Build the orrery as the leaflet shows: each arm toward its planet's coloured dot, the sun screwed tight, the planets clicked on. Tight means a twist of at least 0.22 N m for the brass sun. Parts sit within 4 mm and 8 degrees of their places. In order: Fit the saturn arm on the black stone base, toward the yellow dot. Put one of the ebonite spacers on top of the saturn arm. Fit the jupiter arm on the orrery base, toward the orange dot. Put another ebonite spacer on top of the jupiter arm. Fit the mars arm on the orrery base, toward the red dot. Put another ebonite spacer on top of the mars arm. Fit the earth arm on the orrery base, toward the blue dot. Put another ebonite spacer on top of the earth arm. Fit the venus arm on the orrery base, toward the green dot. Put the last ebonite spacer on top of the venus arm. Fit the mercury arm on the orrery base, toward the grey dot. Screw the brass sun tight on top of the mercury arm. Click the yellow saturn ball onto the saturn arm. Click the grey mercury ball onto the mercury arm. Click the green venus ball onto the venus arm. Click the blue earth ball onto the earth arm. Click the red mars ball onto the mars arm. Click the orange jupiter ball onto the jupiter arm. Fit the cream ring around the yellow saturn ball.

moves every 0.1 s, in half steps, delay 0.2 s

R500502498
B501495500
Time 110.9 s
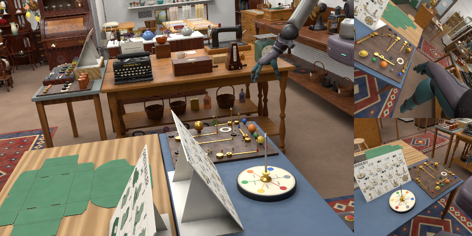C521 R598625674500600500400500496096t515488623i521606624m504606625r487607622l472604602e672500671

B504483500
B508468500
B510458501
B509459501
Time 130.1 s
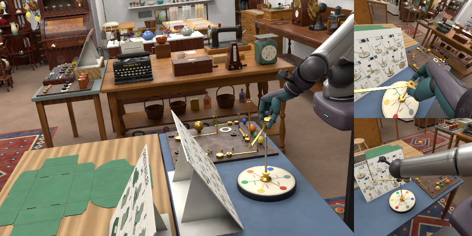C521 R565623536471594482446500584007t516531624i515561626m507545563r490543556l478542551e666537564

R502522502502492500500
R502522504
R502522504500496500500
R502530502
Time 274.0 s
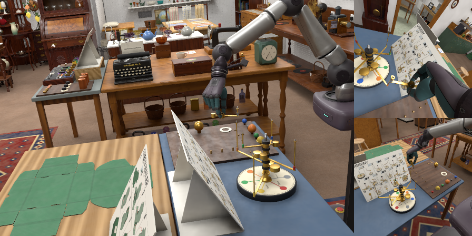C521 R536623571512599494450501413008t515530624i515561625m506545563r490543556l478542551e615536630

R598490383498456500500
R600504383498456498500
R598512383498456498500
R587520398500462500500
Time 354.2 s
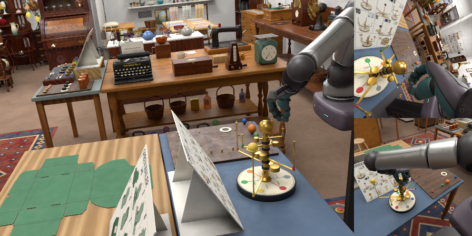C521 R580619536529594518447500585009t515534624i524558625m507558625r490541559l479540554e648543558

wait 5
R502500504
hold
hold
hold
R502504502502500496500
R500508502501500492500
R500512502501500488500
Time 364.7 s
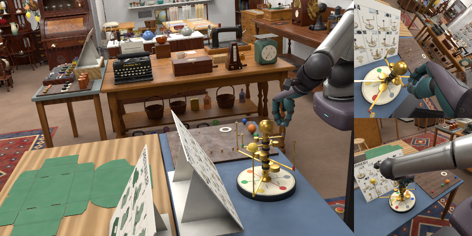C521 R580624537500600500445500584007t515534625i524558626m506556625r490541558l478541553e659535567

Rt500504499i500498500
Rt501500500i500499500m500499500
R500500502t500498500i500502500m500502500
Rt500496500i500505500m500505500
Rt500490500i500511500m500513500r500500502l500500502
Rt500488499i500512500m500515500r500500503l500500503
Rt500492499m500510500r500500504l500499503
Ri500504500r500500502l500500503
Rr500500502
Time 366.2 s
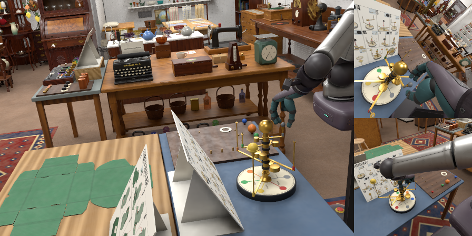C521 R580624537500600500445500584034t515522624i524571626m506571625r490541564l479540558e659535567

R496470560504500496500r500499501l501500501
R495498597505502492500l501500501
R492528623507502489500
R493548635509502487500
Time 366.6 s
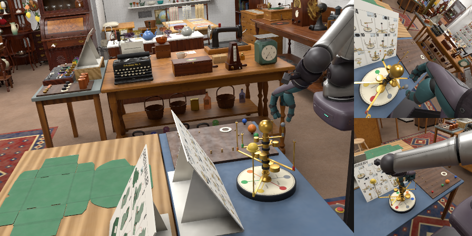C521 R580618541501600501445500584034t515522624i524571626m506571625r490541566l479539559e659531572

R494560641509500487500
R494562641509500485500
R494564643509500485500
R492564643509500487500
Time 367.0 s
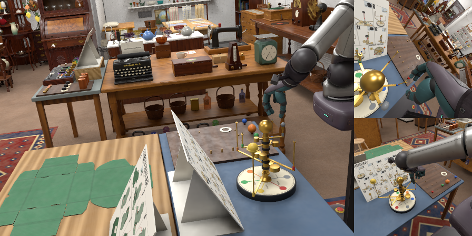C521 R579625562508600506446499584034t515522624i524571626m506571625r490540566l479539560e657529578

R492564643509500487500
R492564643509500487500
R494564643509502487500
R494564643509502487500
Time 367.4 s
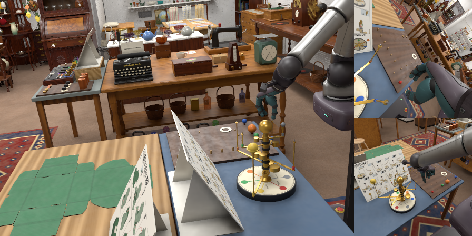C521 R577635584515598510446500584034t515522624i524571626m506571625r490540566l479539560e652529578

R494564643509500487500
R494566641507500487500
R494568639507500487500
R494576621507500489500
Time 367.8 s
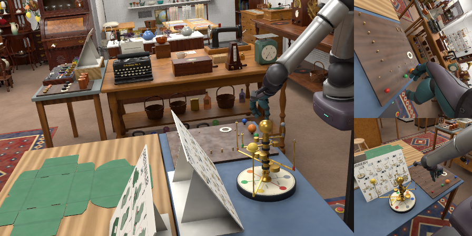C521 R576645606523596515446500584034t515522624i524571626m506571625r490540566l479539560e642532575

R498586592
R500588558504500496500
R500582532
R501564514
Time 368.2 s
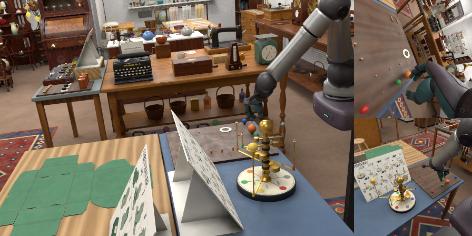C521 R575659625529594518446500584034t515522624i524571626m506571625r490540566l479539560e628540571

hold
hold
R502506502
hold
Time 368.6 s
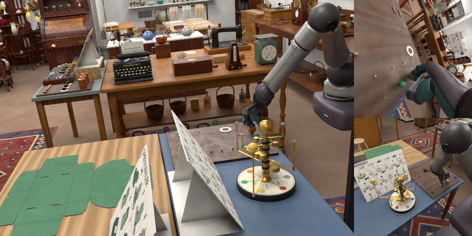C521 R575666626529594519446500584034t515522624i524571626m506571625r490540566l479539560e622546567

hold
R502520502
R502538502
R502550502
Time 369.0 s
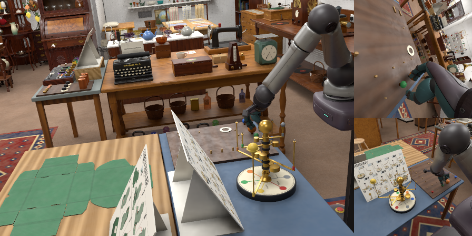C521 R575667627529594519446500584034t515522624i524571626m506571625r490540566l479539560e621547567

R500550502
R502536502
hold
hold
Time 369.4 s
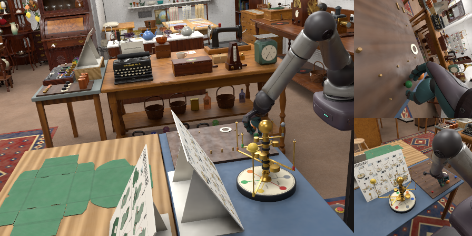C521 R575674627529594519446500584034t515522624i524571626m506571625r490540566l479539560e617553563

hold
hold
Rt500504501i500494500m500495500
hold
Rt500504500i500494500m500495500
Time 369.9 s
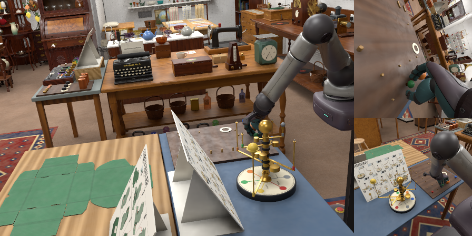C521 R575675627529594519446500584030t515524624i524568626m506569625r490540566l479539560e616554563

Rt500505500i500494500m500495500
Rt500505500i500494500m500495500
Ri500494500m500495500
Rt500500499i500493500m500495500
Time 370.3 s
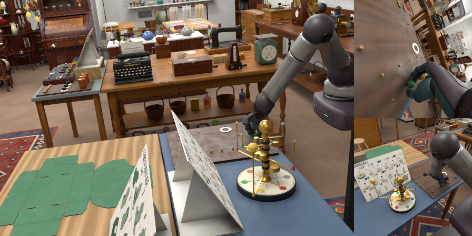C521 R575675627529594519446500584019t515529625i524562626m506563625r490540566l479539560e616554563

Rt500504499i500497499m500499499
Rt501509497i499497498m500498498r500500498l500500498
Rt501510498r500500497
R502500502i499496499m500497499l501500497
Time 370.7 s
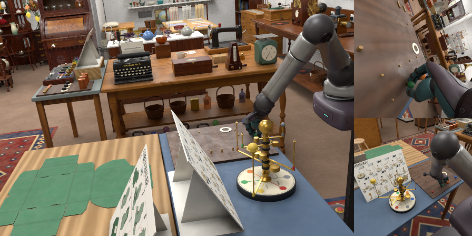C521 R575675627529594519446500584016t515529624i524559626m506562625r490540566l479539559e616554563

R500490502r500500497
R500476502r500500497l501501498
R500452498i499495498l500500498
R497428488500496502500r500500497l500500498
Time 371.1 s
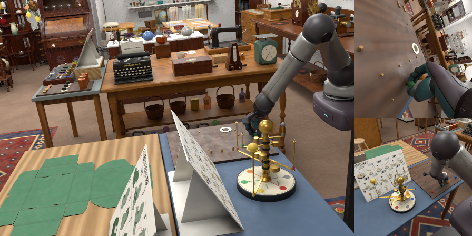C521 R575674626529594519446500584016t515530624i524560626m506562625r490540562l479539556e617553563

R492406466500486502500l500500498
R484396443500476500500
R476402417500466500500r500501498l500501498
R469414398500458500500
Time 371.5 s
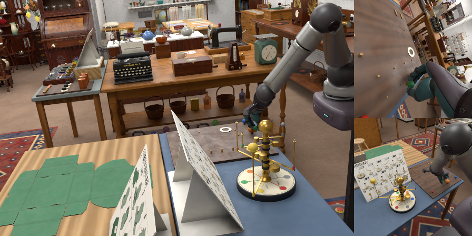C521 R574661622527594520442499581016t515530624i524560625m506562625r490540559l479540554e628542568

R464426384500454500500
R463432376500450500500r500502499l500501500
R463436374500450500500
R465438376500450500500
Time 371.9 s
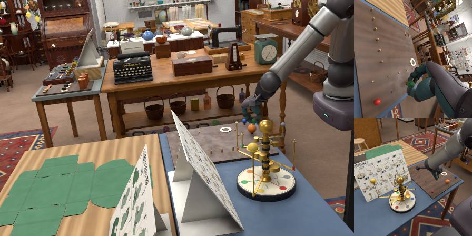C521 R568648606522594526424499565016t515530624i524560625m506562625r490541558l478541552e640535572

R463438376500450500500
R463438376498448500500
R463436376498448500500
R463436376500448500500
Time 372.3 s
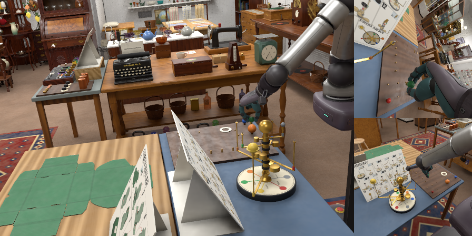C521 R562638586514594531410499543016t515530624i524560625m506562625r490542557l478541552e646531576

R463436376500450500500
R465438376500450500500
R465438376498450500500
R466438378498450500500
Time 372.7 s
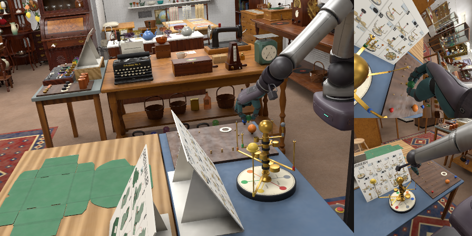C521 R556628567505594534401500516016t515530624i524560625m506562625r490542557l478541552e648530578

R464436378498450500500
R464440380498450500500
R466458390498454500500
R471480406498460500500
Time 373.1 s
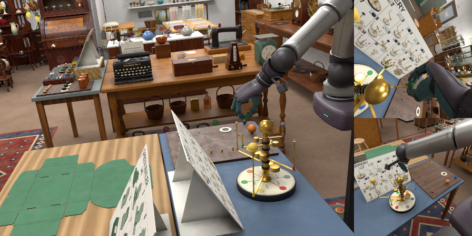C521 R549617545495594534401500486016t515530624i524560625m506562625r490542557l478541552e646530578

R481510435500472500500
R492528466
R499530488
R502520498498498502500
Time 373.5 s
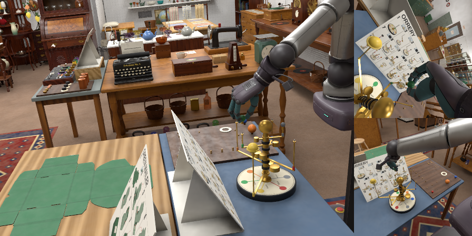C521 R546617534491594533404501472016t515530624i524560625m506562625r490542557l478541552e642532576

R502508502
hold
hold
hold
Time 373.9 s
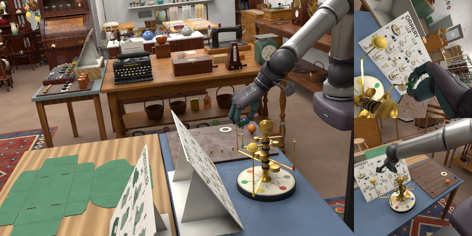C521 R545619534490594532404500471016t515530624i524560625m506562625r490542557l478541552e642533575

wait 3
R502504502504500498500
R500506500506500496500
R500508500510500493500
R500506500509500491500
R500506500509500491500
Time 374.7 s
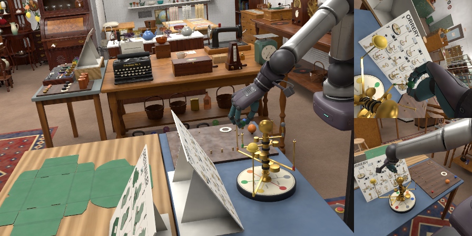C521 R545620534492593535404502471016t515530624i524560625m506562625r490542557l478541552e641533574

R500508500509500491500
R500508500512500493500
R500508500512500493500
R500510502
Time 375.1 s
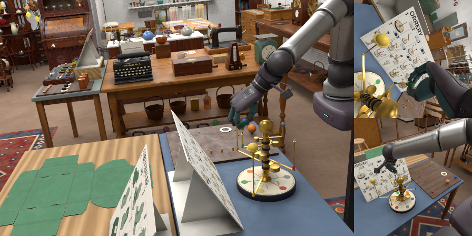C521 R545621534496592540405508471016t515530624i524560625m506562625r490542557l478541552e639535572

R500512502506500496500
R502514502
R502514502
hold
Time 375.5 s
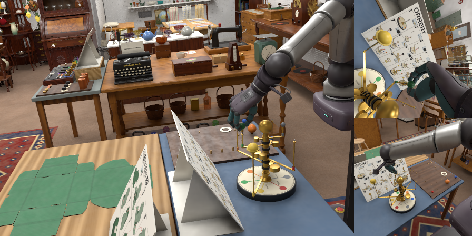C521 R545622534498590544405512472016t515530624i524560625m506562625r490542557l478541552e637537571

hold
hold
hold
R502504502
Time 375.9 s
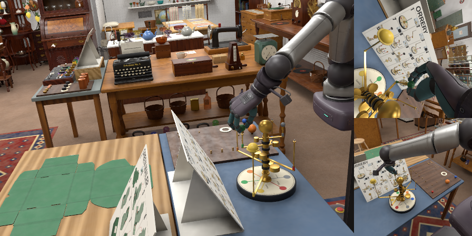C521 R545624534498590544405512472016t515530624i524560625m506562625r490542557l478541552e637537570

R502506502
hold
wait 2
Rt501506499i499497499
Rt500502500i500499500m500499500
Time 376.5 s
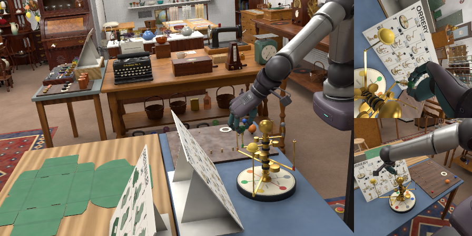C521 R545624534498590544405512472016t515530624i524560625m506562625r490542557l478541552e637537570

Rt500499500i500501500m500501500
Rt500497500i500503500m500504500
Rt500497500i500504500m500504500
hold
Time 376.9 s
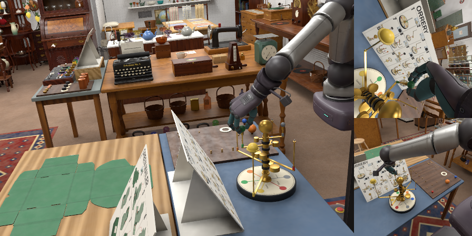C521 R545624534498590544405512472019t515528625i524561626m506563625r490542557l478541552e637537570

Rt500500499i500504500r500498502l500500502
Rr500499504l500500503
R502500502498500500500t500501500l501498505
R502500504492498501500r500500502l500499503
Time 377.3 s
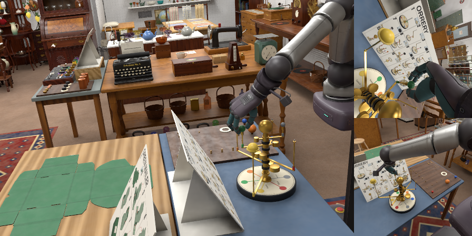C521 R545624534498590544405512472024t515527624i524566626m507566625r490541559l478541554e637537570

R502498506484498499500r500500502
R503496508474496498500r500500502l500500502
R503496510466496498500
R503496510460498497500r500500502
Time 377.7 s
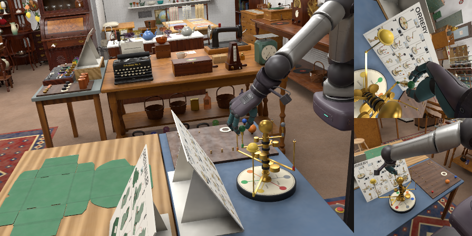C521 R545624534498593538405511470024t515528624i524566626m507566625r490541562l478540557e637535572

R503498510458498497500r500500502
R501496512458498497500l501499501
R501496512460498499500r500500502
R503496510466500500500r500499501
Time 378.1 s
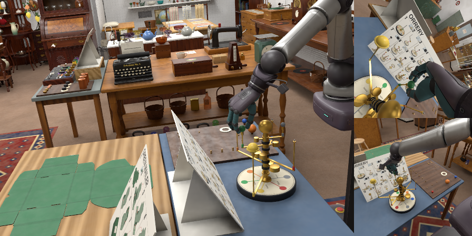C521 R545624534500599515406505466024t515528624i524566626m507566625r490541565l479539559e636531581

R503498508474500500500r500499501
R502498504
R502500504492500501500
R500498502496500500500
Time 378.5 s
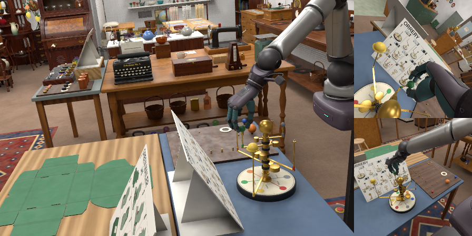C521 R545624535500600502406501466024t515528624i524566626m507566625r490540566l479539560e636529587

R502500502
hold
hold
Rt500505500i500494500m500495500
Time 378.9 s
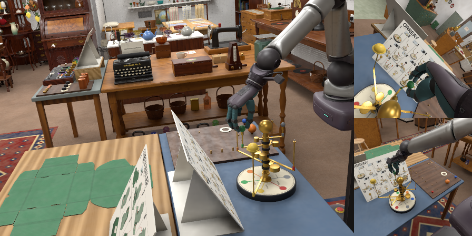C521 R545623535500600500406500466024t515528624i524566626m507566625r490540566l479539560e636529588

hold
Rt500505500i500494500m500495500
Rt500500499i499496500m499500500
Rt501509497i499495498m500496498r500500499l500500499
Rt502518494i498492497m499492496r500500497l500500497
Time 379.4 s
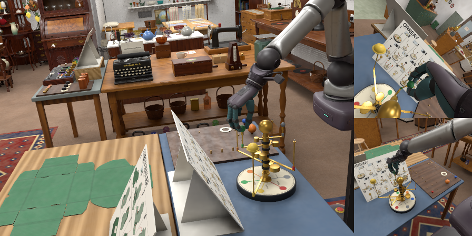C521 R545623535500600500406500466017t515530625i524561626m507562626r490540566l479539560e636529588

Rt502521493i498491496m500491496l501500497
R502508502t501516495i499493498m500493498r500500497
R502516502t501516494i499492497m500493497r500500497l501501497
R502520502t501518494i498491497m500492497
